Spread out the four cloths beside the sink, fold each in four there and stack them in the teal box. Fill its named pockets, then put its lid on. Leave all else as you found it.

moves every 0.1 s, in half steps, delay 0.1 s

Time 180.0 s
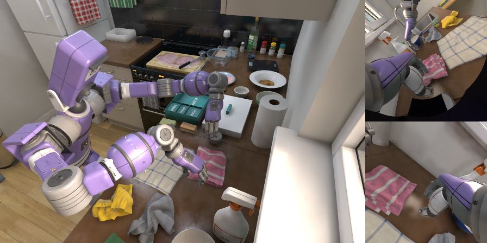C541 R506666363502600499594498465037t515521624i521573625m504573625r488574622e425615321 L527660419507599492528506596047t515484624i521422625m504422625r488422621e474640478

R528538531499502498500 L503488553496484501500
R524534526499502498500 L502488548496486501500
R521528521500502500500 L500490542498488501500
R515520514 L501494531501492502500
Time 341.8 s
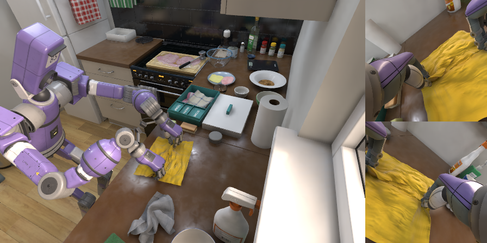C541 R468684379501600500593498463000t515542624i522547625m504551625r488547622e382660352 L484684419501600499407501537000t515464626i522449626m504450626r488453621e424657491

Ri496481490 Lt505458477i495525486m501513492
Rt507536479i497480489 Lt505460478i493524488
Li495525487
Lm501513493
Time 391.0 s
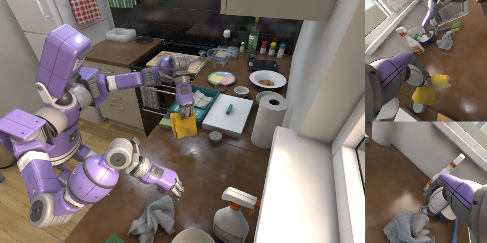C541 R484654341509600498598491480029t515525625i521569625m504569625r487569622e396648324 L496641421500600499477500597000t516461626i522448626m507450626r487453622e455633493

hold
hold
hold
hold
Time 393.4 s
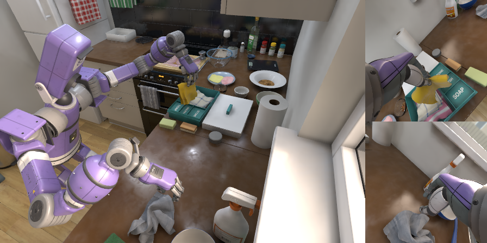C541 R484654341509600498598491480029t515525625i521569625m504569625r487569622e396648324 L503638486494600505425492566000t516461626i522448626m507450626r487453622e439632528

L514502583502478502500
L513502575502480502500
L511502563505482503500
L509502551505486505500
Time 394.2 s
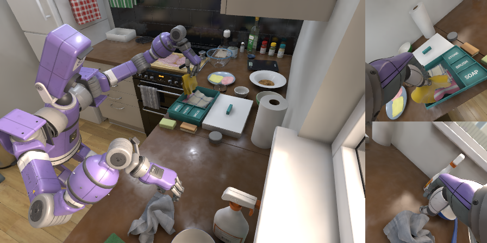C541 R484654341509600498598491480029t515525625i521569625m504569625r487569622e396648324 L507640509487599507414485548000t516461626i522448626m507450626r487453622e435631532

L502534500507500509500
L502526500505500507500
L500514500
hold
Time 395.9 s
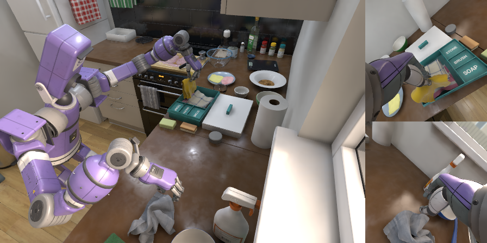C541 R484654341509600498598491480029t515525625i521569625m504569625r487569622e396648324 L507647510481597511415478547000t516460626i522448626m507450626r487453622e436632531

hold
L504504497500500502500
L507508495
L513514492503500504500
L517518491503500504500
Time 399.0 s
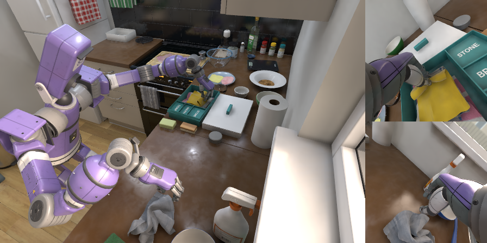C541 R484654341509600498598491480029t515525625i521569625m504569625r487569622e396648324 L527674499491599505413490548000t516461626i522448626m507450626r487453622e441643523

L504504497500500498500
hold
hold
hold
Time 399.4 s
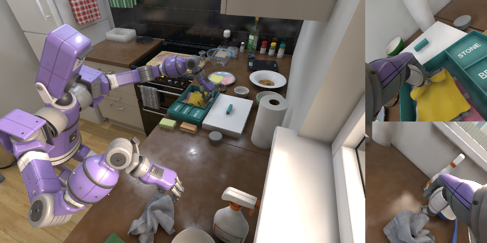C541 R484654341509600498598491480029t515525625i521569625m504569625r487569622e396648324 L527675499492600504413491548000t516461626i522448626m507450626r487453622e441644523

Lt504461480i497523489m498511494r500499500
Lt501479490i498509495m498502496r500492501
Lt500502498i499492500m498489500r499483502
Lt500511499i500487500m501487500r500488500
Lt500513500i500488499m500486501r501492499
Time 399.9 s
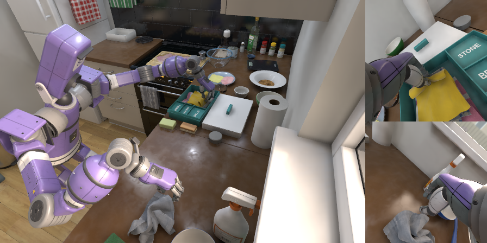C541 R484654341509600498598491480029t515525625i521569625m504569625r487569622e396648324 L527675499492600504413491548000t515460625i521445626m504447624r487445623e441644523

Li500493499m500493500r501496499
Lt500504500i500499499m500498500
Lt500500499i500501500
Lt500499500
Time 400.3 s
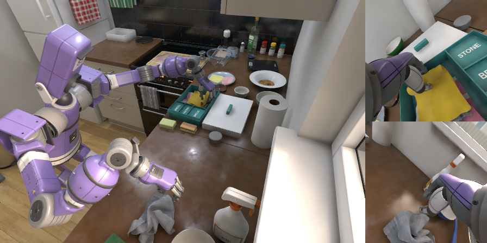C541 R484654341509600498598491480029t515525625i521569625m504569625r487569622e396648324 L527674499492600504413491548022t515472624i521435625m504435625r488436622e441644523

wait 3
L502496500500500498500
L506490497
L509482495497500496500
L515480492495500495500
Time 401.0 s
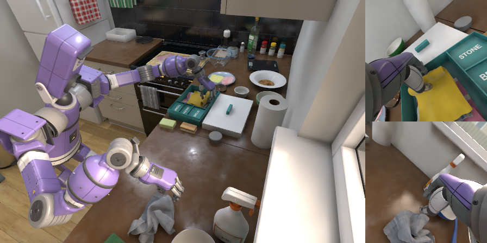C541 R484654341509600498598491480029t515525625i521569625m504569625r487569622e396648324 L528673499493600504413492548020t515471624i521435625m504435625r488435622e442643523

L523484489495500493500
L528488486497500492500
L526486484497500492500
L519480489497500490500e503490495
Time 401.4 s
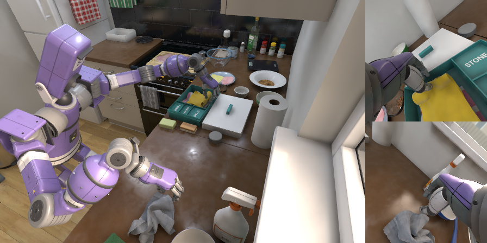C541 R484654341509600498598491480029t515525625i521569625m504569625r487569622e396648324 L533670496499600501413498548019t515471624i521436625m504437625r488435622e444642520

L509472493495500491500e497488507
L501468496495500491500
L495468493495500493500
L491472493495500493500
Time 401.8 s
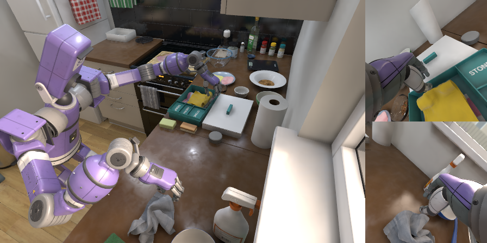C541 R484654341509600498598491480029t515525625i521569625m504569625r487569622e396648324 L535664494505600497413506548020t515471624i521436625m504436625r488435622e444640520

L483476494497500492500
L477478495497500492500
L471480494495500495500
L467482493495500495500
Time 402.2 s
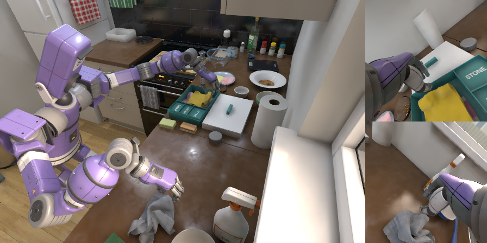C541 R484654341509600498598491480029t515525625i521569625m504569625r487569622e396648324 L531658492511599495413512548020t515471624i521436625m504436625r488435622e441640525

L465484493497500494500
L463486493497500496500
L463490495498500498500
L469494496498500498500
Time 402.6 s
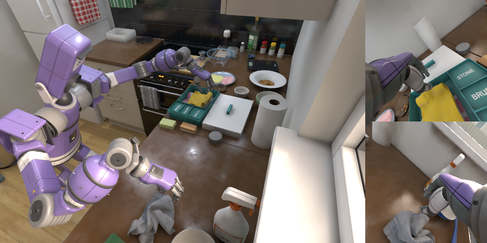C541 R484654341509600498598491480029t515525625i521569625m504569625r487569622e396648324 L523655491515599492414517548020t515471624i521436625m504436625r488435622e433641533

L477498497
L484498498
L492498497
hold
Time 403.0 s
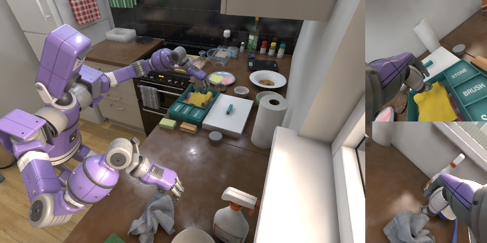C541 R484654341509600498598491480029t515525625i521569625m504569625r487569622e396648324 L519654490516598492414518547020t515471624i521436625m504436625r488435622e431641536

L500502500
hold
hold
hold
R495502507497504496500t500501500i500499500m500499500r500499500 L498498498t500506500i500494500m500494500r500494500
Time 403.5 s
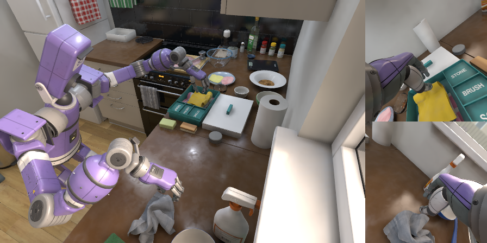C541 R484654341509600498598491480029t515525625i521569625m504569625r487569622e396648324 L519654490515598492414517547020t515471624i521436625m504436625r488435622e430641536

R488504514497510492500 L497494494t500508500i500493500m500492500r500492500
R481506521494518489500 L492490489498502502500i500494500
R475508526492524487500 L490490483t500503500m500497500
R470512533491528483500 L489488477497502505500
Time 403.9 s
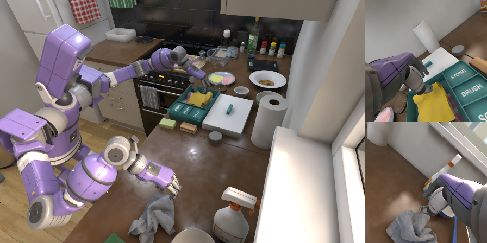C541 R482655344514599495595485473027t515526625i521568625m504568625r487568622e394650324 L518653489515599491414517548033t515477624i521429625m504429625r488428622e431641536

R467514537491528481500 L486486474495500505500
R469516537489528481500 L486488472493500505500
R471516535490528483500 L486488470493502505500
R472518532490528483500 L485490466491502507500
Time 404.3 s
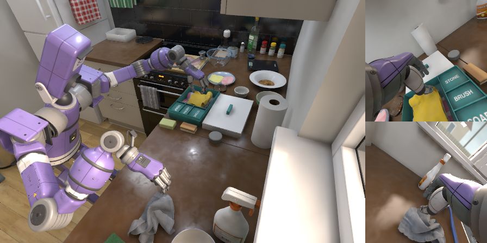C541 R475658351525595484585470456027t515526625i521568625m504568625r487568622e393655324 L515651483511599488414516548035t515478624i521429625m504428625r488428622e432641535

R476520530490526485500 L485490466489500508500
R478518527490524485500e521506519 L487490464489500508500
R482518527490522487500e521468505 L486492462489500508500
R485516524492518489500e521408489 L487494464489500506500
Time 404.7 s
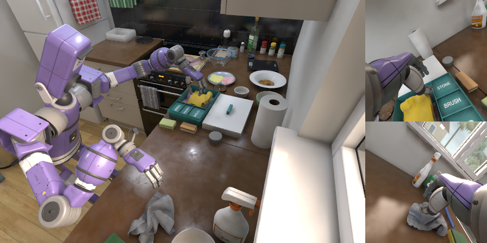C541 R470661357532590471570457443027t515526625i521568625m504568625r487568622e397658328 L512648476506598480413515547035t515478624i521429625m504428625r488428622e434641533

R488516518493516491500e523368491 L487496467489500506500
R489518510493516491500e523362507 L487496467487500508500e505498495
R491522507493516491500e528372528 L486498462487500508500e502498498
R493522505493516493500e533396544 L486498458487500508500e505504493
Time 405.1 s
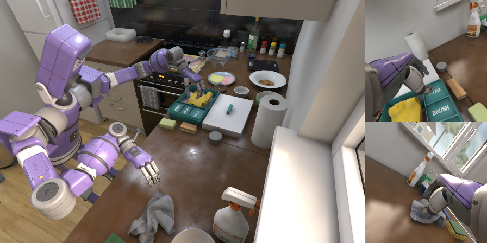C541 R468665361536585461558447438027t515526625i521568625m504568625r487568622e402634328 L509647468501596472412514546035t515478624i521429625m504428625r488428622e435641531

R494522503493516493500e534418556 L485500454485500508500
R496522503493516493500e532442554 L487500453483500508500
R498524502491514493500e532458556 L487502449481498511500
R500526502491512493500e533474558 L484502446477494511500
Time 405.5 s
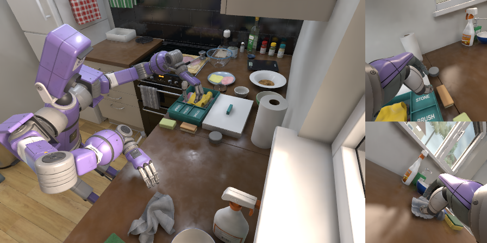C541 R466669361536580452547440435027t515526625i521568625m504568625r487568622e409616338 L505647458495592461411514544035t515478624i521429625m504428625r488428622e437643529

R502528500491512493500e530482554 L482502442476492514500
R502526500491512495500e527492549 L481502440476492514500
R502526500493510497500e522498539 L483502440476492514500
R502524500493506497500e519504534 L484502446476492514500
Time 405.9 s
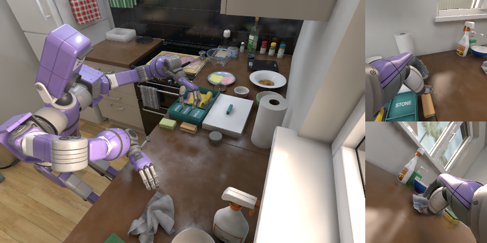C541 R466675361535574443538433436027t515526625i521568625m504568625r487568622e415612350 L501647445489583446408512537035t515478624i521429625m504428625r488428622e438646527

R502520498494504499500e514504526 L485504454479492511500
R502516498496504499500e511508519 L488502461483494509500
R502512498498504498500e508508511 L490502473489496506500
R500508500 L496498484492496503500
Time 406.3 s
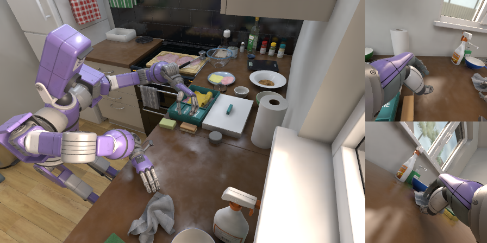C541 R467679360534571438534430437027t515526625i521568625m504568625r487568622e419613356 L498647434486573433405509531035t515478624i521429625m504428625r488428622e439649525

L497500492
hold
hold
R502500498
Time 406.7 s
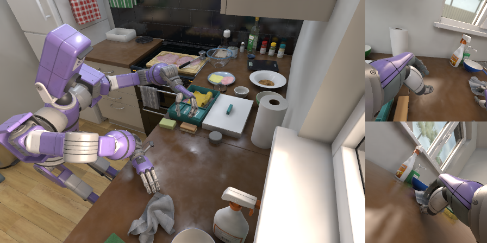C541 R467680360534571438533429437027t515526625i521568625m504568625r487568622e419614356 L497647431486571431405509529035t515478624i521429625m504428625r488428622e439650525

R505500493
R506502489
R506502487
R508502485
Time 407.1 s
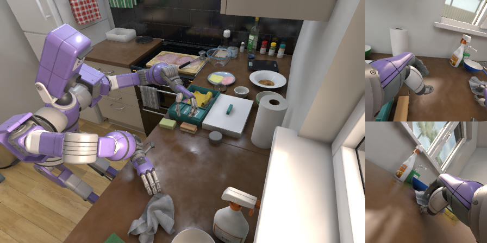C541 R468680358534571438533429437027t515526625i521568625m504568625r487568622e419614356 L497647431486571431405509529035t515478624i521429625m504428625r488428622e439650525

R510500482e493506483
R510500482e493510479
R508500483e493510481
R510500482
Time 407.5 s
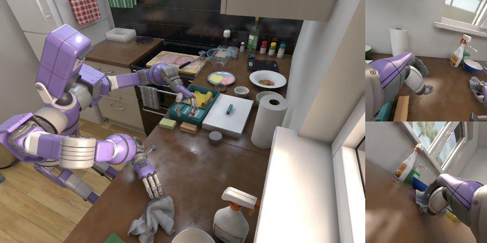C541 R470680355534571438533429437027t515526625i521568625m504568625r487568622e418615352 L497647431486571431405509529035t515478624i521429625m504428625r488428622e439650525

R508500483
R508498487
R506498489
R505500491
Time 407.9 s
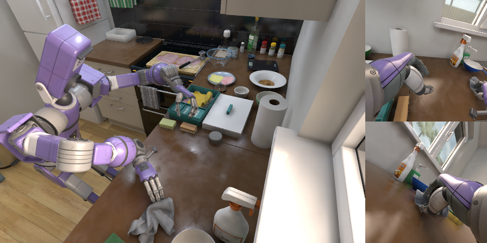C541 R472680352534571438533429437027t515526625i521568625m504568625r487568622e417615350 L497647431486571431405509529035t515478624i521429625m504428625r488428622e439650525

hold
R502500498
hold
hold
hold
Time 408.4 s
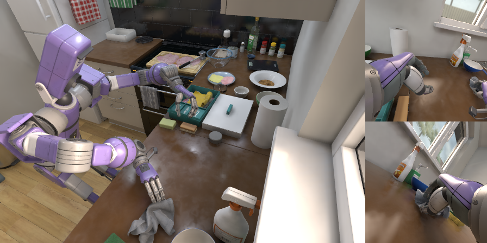C541 R472680350534571438533429437027t515526625i521568625m504568625r487568622e416615349 L497647431486571431405509529035t515478624i521429625m504428625r488428622e439650525

R498496502503502504500
R497490507509502505500
R494486511515504508500
R494484511520506509500
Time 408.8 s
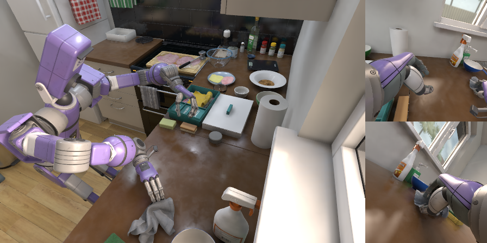C541 R472679351531574441534433434027t515526625i521568625m504568625r487568622e416614349 L497647431486571431405509529035t515478624i521429625m504428625r488428622e439650525

R497484507522508511500
R500488502526508512500
R502490498528510512500
R501492496528510512500e481486481
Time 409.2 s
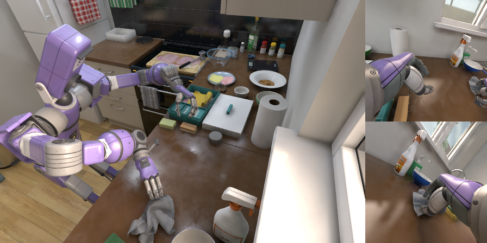C541 R471677353521586454535449421027t515526625i521568625m504568625r487568622e412611345 L497647431486571431405509529035t515478624i521429625m504428625r488428622e439650525

R503492495528510510500
R503492493530510510500
R503494492530510510500
R503496490528510510500
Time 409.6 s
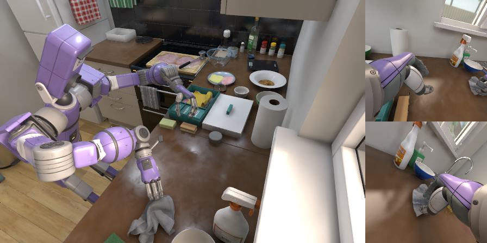C541 R471675353511595472531470410027t515526625i521568625m504568625r487568622e408610340 L497647431486571431405509529035t515478624i521429625m504428625r488428622e439650525

R505498489528510510500
R505498489525510508500
R502498488521508505500
R503498490517506504500
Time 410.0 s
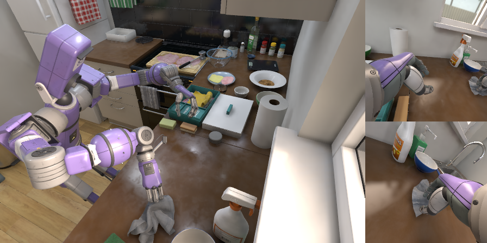C541 R471675351503600491526490404027t515526625i521568625m504568625r487568622e405611336 L497647431486571431405509529035t515478624i521429625m504428625r488428622e439650525

R501500492513506504500
R501500496508504503500
hold
R500500498
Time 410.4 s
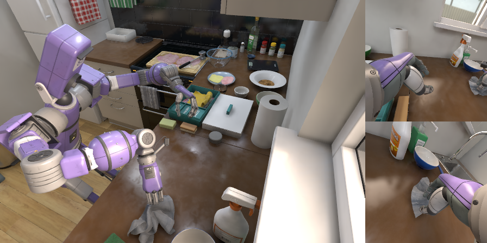C541 R471675350500600499523499403027t515526625i521568625m504568625r487568622e404612334 L497647431486571431405509529035t515478624i521429625m504428625r488428622e439650525

hold
hold
R500504500500502500500
R498508500500506500500
R496512499500508500500
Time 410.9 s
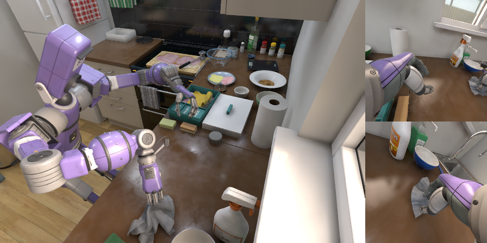C541 R471675350500600499522499402027t515526625i521568625m504568625r487568622e404612334 L497647431486571431405509529035t515478624i521429625m504428625r488428622e439650525

R496516499500508500500
R496520499500508500500
R498522500500508500500e507506505
R498522500e507504505
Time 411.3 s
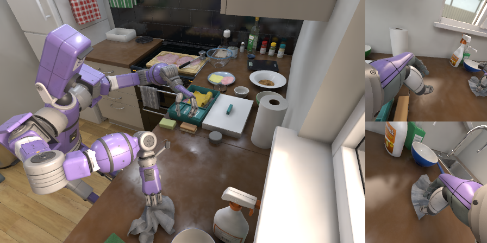C541 R470678350500600499516499401027t515526625i521568625m504568625r487568622e405614334 L497647431486571431405509529035t515478624i521429625m504428625r488428622e439650525

R500520500
R500518500
R500516500
R500510500
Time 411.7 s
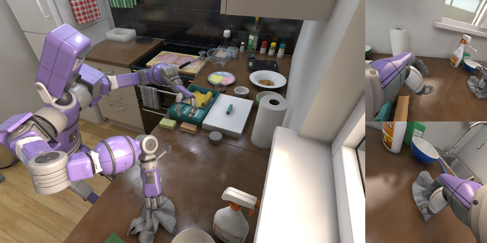C541 R470683350500600499514499401027t515526625i521568625m504568625r487568622e406615335 L497647431486571431405509529035t515478624i521429625m504428625r488428622e439650525

R500508500
hold
hold
Rt500503500i500497500m500497500r500497500
Rt500505500i500495500m500495500r500495500
